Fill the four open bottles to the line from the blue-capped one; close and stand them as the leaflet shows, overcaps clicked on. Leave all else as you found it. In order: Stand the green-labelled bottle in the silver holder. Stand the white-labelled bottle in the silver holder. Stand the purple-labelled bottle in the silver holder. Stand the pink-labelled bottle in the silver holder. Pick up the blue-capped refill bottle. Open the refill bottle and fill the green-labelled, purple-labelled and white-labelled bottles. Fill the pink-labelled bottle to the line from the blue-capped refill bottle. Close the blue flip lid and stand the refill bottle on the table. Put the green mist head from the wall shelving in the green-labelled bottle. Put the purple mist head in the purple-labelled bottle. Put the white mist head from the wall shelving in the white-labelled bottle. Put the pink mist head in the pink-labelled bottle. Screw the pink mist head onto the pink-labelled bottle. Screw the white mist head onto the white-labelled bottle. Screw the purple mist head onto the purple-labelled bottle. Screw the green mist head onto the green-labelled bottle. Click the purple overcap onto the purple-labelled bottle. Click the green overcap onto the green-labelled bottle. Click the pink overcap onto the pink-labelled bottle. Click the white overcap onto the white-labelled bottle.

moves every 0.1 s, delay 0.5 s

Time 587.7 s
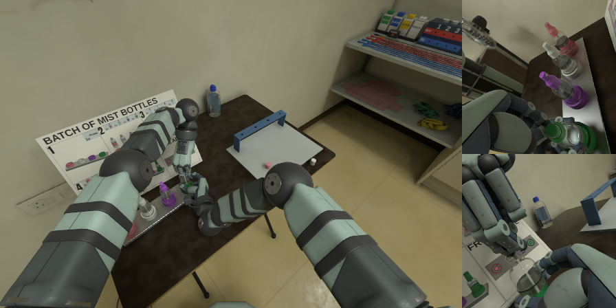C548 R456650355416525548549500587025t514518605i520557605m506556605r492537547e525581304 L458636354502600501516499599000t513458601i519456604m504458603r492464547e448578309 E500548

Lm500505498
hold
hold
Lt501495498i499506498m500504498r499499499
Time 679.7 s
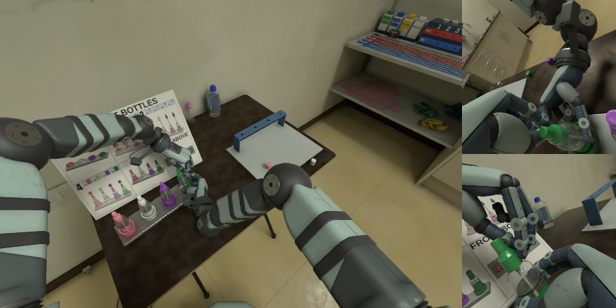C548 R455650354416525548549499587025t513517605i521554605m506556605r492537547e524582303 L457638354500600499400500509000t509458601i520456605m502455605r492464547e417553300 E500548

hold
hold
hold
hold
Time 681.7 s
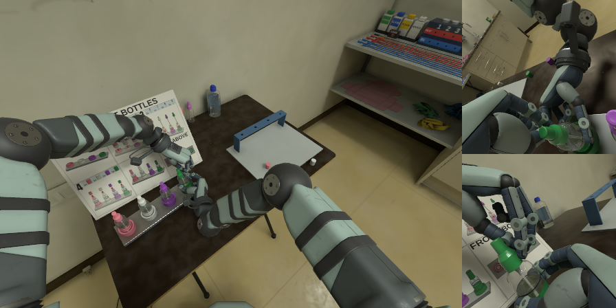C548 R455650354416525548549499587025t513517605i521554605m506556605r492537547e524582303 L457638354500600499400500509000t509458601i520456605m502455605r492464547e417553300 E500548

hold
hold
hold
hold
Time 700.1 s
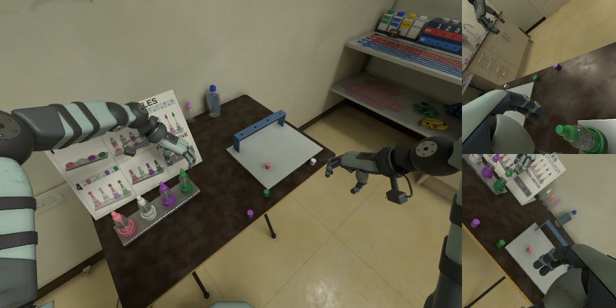C548 R569610327499600500436500577056t512505605i520574606m505574605r492534555e554516282 L456627355500600499400500509053t513494604i520429605m506428605r492466556e416546297 E500548

L520486486498498497500e493496495
L529478476497498497500e489492491
L534470468497499497500e487489488
L533466462e487488486
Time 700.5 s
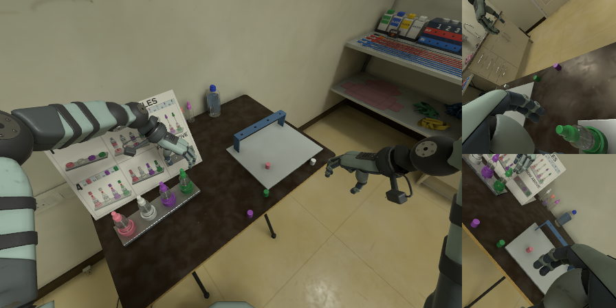C548 R569610327499600500436500577056t512505605i520574606m505574605r492534555e554516282 L457627355500600499400500509053t513494604i520429605m506428605r492466556e416546297 E500548

L528465459501502501500e487488485
L520468462503504503500e489489486
L512475470503504503500e492492489
L506485481502502502500e495496494
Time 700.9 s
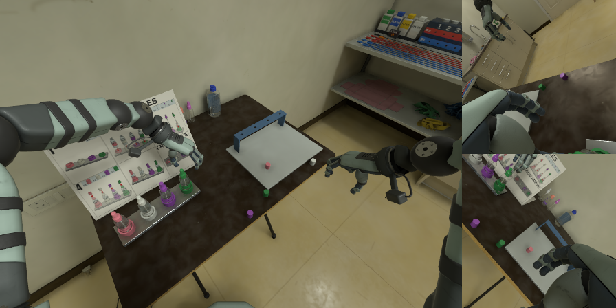C548 R569610327499600500436500577056t512505605i520574606m505574605r492534555e554516282 L465622349503600497400503507053t513494604i520429605m506428605r492466556e413544295 E500548

L502494491e498499498
hold
hold
L500499499
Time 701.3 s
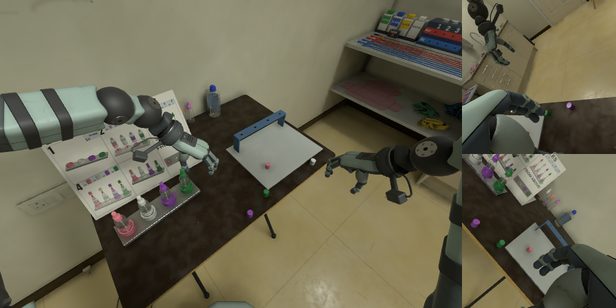C548 R569610328499600500436500577056t512505605i520574606m505574605r492534555e554516282 L476608333502600498400502509053t513494604i520429605m506428605r492466556e406538288 E500548

hold
hold
hold
hold
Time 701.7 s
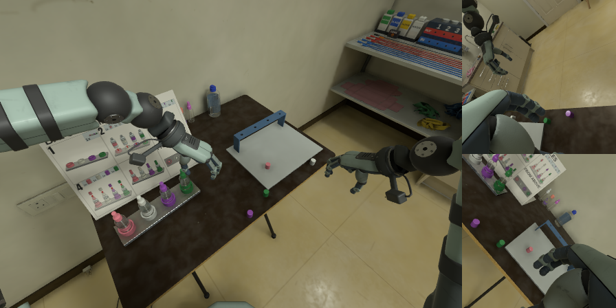C548 R569610328499600500436500577056t512505605i520574606m505574605r492534555e554516282 L478604328500600500401500511053t513494604i520429605m506428605r492466556e405537286 E500548

hold
L509512499t500499500
L520525499
L529538499
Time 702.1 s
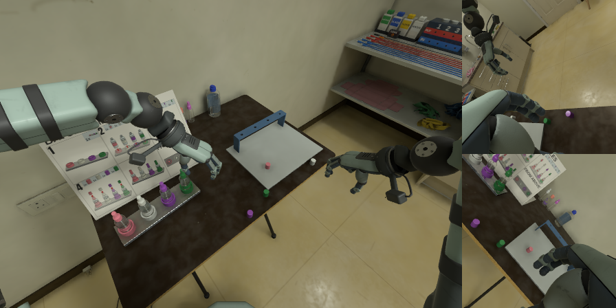C548 R569610328499600500436500577056t512505605i520574606m505574605r492534555e554516282 L478604328500600500401500511053t513494604i520429605m506428605r492466556e405537286 E500548

L536546500501500501500
L539549499e532528529
L540550499
L539551499
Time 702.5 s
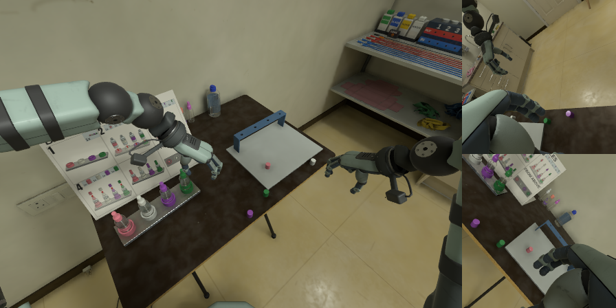C548 R569610328499600500436500577056t512505605i520574606m505574605r492534555e554516282 L479606328500600500401500511052t513493604i520429605m506428605r492466556e406537287 E500548

L537548499
L531541499
L523531499
L512516499501501499500
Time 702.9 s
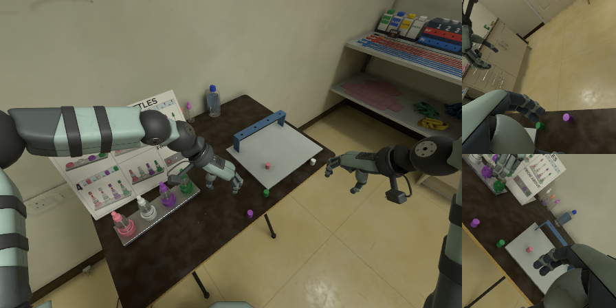C548 R569610328499600500436500577056t512505605i520574606m505574605r492534555e554516282 L494624328499600500401499511052t513493604i520429605m506428605r492466556e417546298 E500548

hold
hold
hold
hold
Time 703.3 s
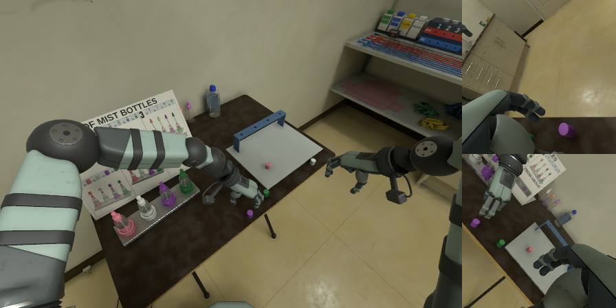C548 R568610327499600500436500577056t512505605i520574606m505574605r492534555e553516282 L509645328499600499401499511052t513493604i520429605m506428605r492466556e432559306 E500548

hold
hold
L498499499
hold
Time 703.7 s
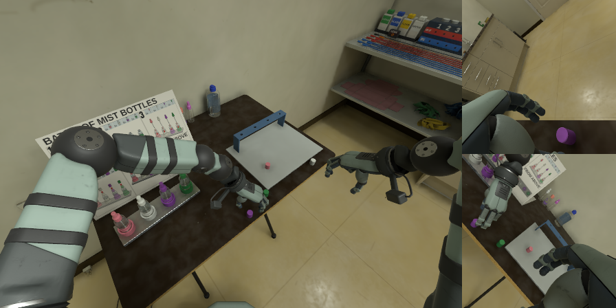C548 R568610327499600500436500577056t512505605i520574606m505574605r492534555e554516282 L513649328500600500401500512052t513493604i520429605m506428605r492466556e436562307 E500548

hold
hold
hold
hold
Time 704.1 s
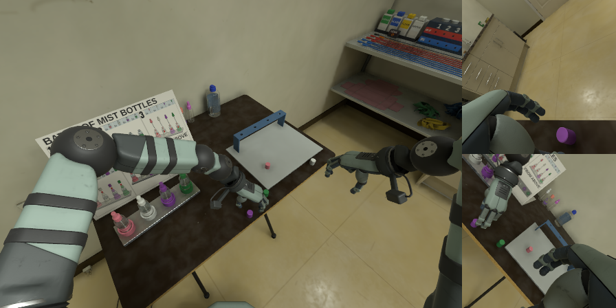C548 R568610327499600500436500577056t512505605i520574606m505574605r492534555e554516282 L513649328500600500401500512052t513493604i520429605m506428605r492466556e435562307 E500548

hold
hold
hold
hold
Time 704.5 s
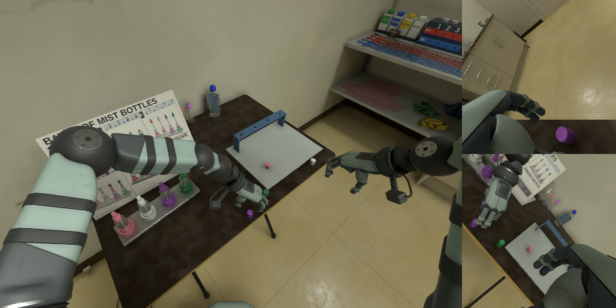C548 R568610327499600500436500577056t512505605i520574606m505574605r492534555e554516282 L512649328500600500401500512052t513493604i520429605m506428605r492466556e435562307 E500548

hold
hold
hold
hold
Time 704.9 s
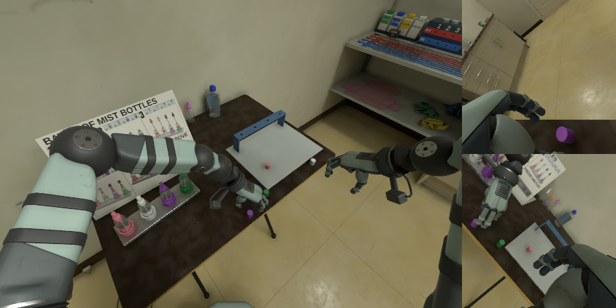C548 R568610327499600500436500577056t512505605i520574606m505574605r492534555e554516282 L512649328500600500401500512052t513493604i520429605m506428605r492466556e435562307 E500548

hold
hold
hold
hold
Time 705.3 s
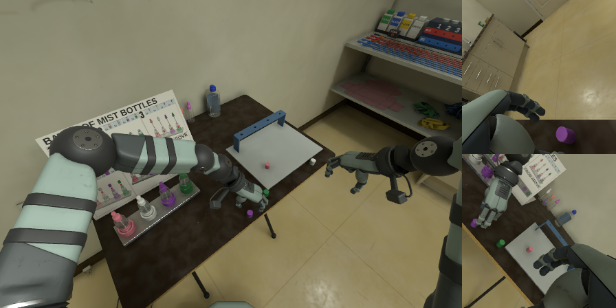C548 R568610327499600500436500577056t512505605i520574606m505574605r492534555e554516282 L512649328500600500401500512052t513493604i520429605m506428605r492466556e435562307 E500548

hold
hold
hold
hold
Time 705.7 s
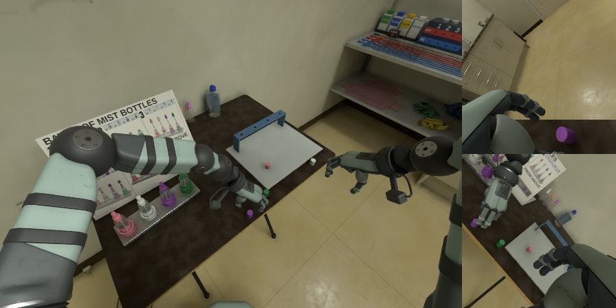C548 R568610327499600500436500577056t512505605i520574606m505574605r492534555e554516282 L512649328500600500401500512052t513493604i520429605m506428605r492466556e435562307 E500548

L500505499t500496500i500503500m500503500
L501511498t500493500i500506500m500507500
L501513497t500490500i500509500m500510500
L500512497t500489500i500511500m500511500
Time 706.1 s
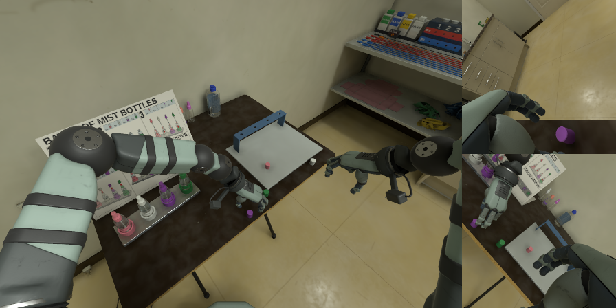C548 R568610327499600500436500577056t512505605i520574606m505574605r492534555e554516282 L512649328500600500401500512052t513493604i520429605m506428605r492466556e435562307 E500548

L500510499t500490500i500511500m500511500
L500509499t500490500i500511500m500511500
L500507499t500491500i500506500m500505500
L499505499t500494500i500506500m500506500
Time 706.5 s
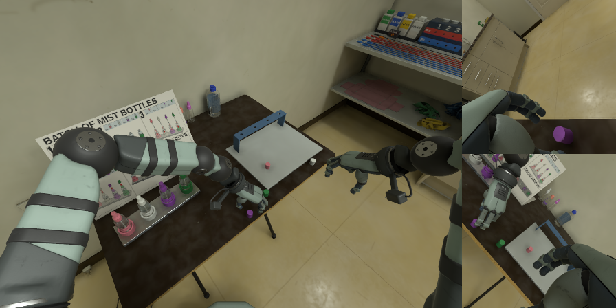C548 R568610327499600500436500577056t512505605i520574606m505574605r492534555e554516282 L513652328500600500401500512046t513490604i520431605m506431605r492466556e436564308 E500548

Lt500500499i500502499m500502499
Lt500495498i499505498m500505498r500500498
Lt501488496i499507498m499506497
Lt502485495i499507498r500500497
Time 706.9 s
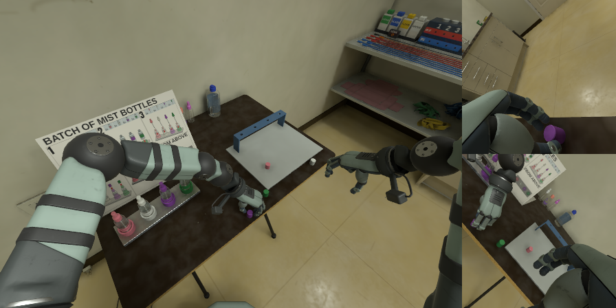C548 R568610327499600500436500577056t512505605i520574606m505574605r492534555e554516282 L513657328500600500401500512021t513478604i520444606m506445606r492466556e437567308 E500548

Li499508498m499506498
Lm500506498r500500498
Lr500500498
L499498499m500507497r500500498
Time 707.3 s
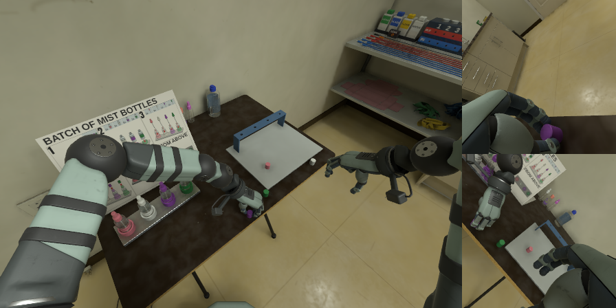C548 R568610328499600500436499577056t512505605i520574606m505574605r492534555e554516282 L513658328500600500401500512015t513476604i520448605m506449605r492466555e437568308 E500548

L497487499e494494499
L493474500r500500498e488485497
L478464503e478477494
L461460505e466472489
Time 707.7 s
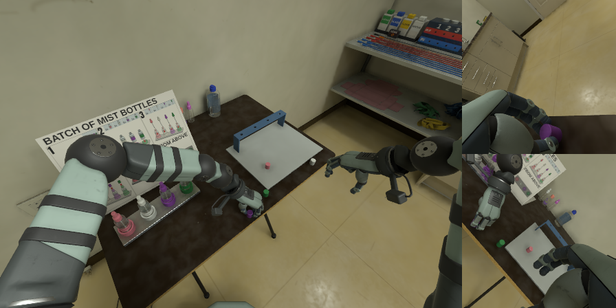C548 R568610328499600500436500577056t512505605i520574606m505574605r492534555e554516282 L513658328500600500401500512013t513474604i520448605m505449605r492466552e437568308 E500548

L451459507t501487496r500499498e459471484
L446462508e460475481
L443467509e461479478
L441473509e465484477
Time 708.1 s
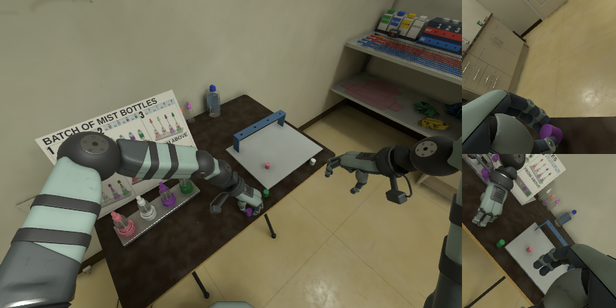C548 R568610327499600500436500577056t512505605i520574606m505574605r492534555e553516282 L511652328500600500401500512013t513474604i520448606m505449605r492466550e435564307 E500548

L438479510i498509497r500499499e468488477
L436484510e472492479
L437490510e477496482
L439493510
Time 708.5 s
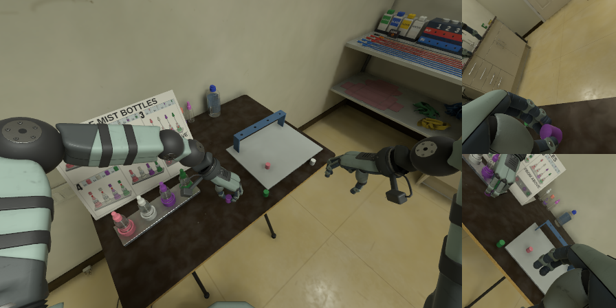C548 R569610327499600500436499577056t512505605i520574606m505574605r492534555e554516282 L492636331500600501401500512013t513474604i520448606m505449605r492465548e418553301 E500548

L451497507
L463498505
L481499503
L494499501500499501500
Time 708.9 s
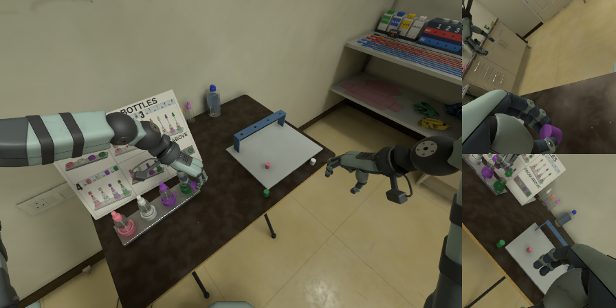C548 R569610328499600500436500577056t512505605i520574606m505574605r492534555e554516282 L466626335500600501401500512013t513474604i520449605m505449605r492464547e403547291 E500548

hold
hold
hold
hold
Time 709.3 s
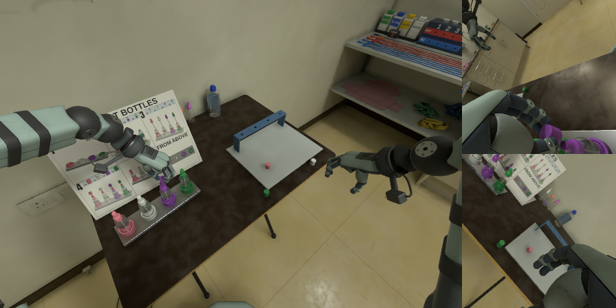C548 R569610328499600500436500577056t512505605i520574606m505574605r492534555e554516282 L444625339501600501401500512013t513474604i520449605m505449605r492464547e397546285 E500548

L501500498
L502500498
hold
L501499499
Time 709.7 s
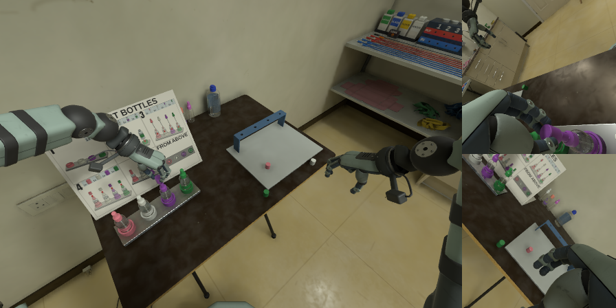C548 R569610328499600500436500577056t512505605i520574606m505574605r492534555e554516282 L443625339500600500401500511013t513474604i520449605m505449605r492464547e397546285 E500548

hold
hold
hold
hold
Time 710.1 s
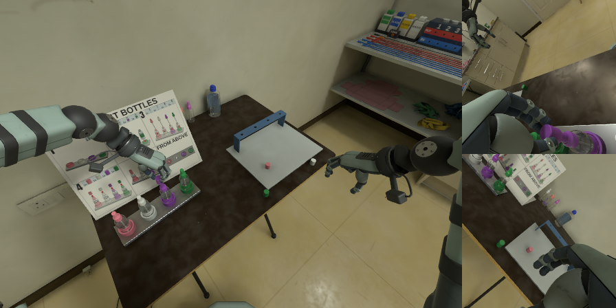C548 R569610328499600500436500577056t512505605i520574606m505574605r492534555e554516282 L443625339500600500401500511013t513474604i520449605m505449605r492464547e397546285 E500548

hold
hold
hold
hold
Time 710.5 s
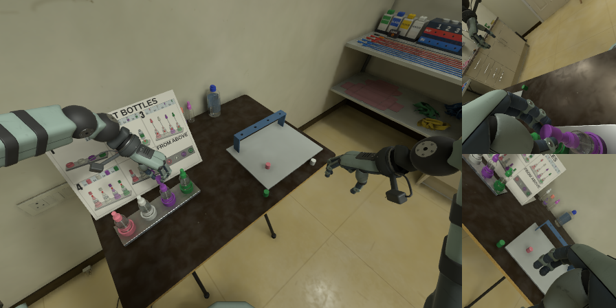C548 R569610328499600500436500577056t512505605i520574606m505574605r492534555e554516282 L443625339500600500401500511013t513474604i520449605m505449605r492464547e397546285 E500548

hold
hold
hold
hold
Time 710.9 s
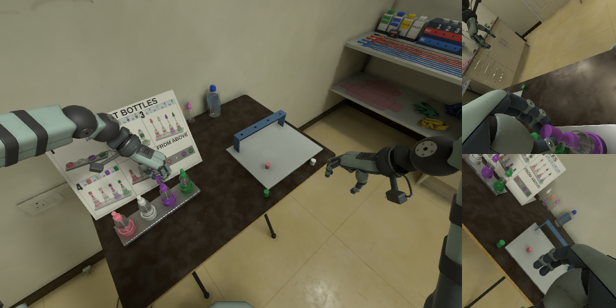C548 R569610328499600500436500577056t512505605i520574606m505574605r492534555e554516282 L443625339500600500401500511013t513474604i520449605m505449605r492464547e397546285 E500548

hold
hold
hold
hold
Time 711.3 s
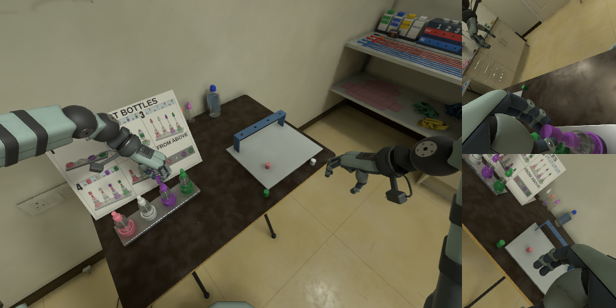C548 R569610328499600500436500577056t512505605i520574606m505574605r492534555e554516282 L443625339500600500401500511013t513474604i520449605m505449605r492464547e397546285 E500548

L501501500497500498500
L501502501494500497500
L500504501
L500505499
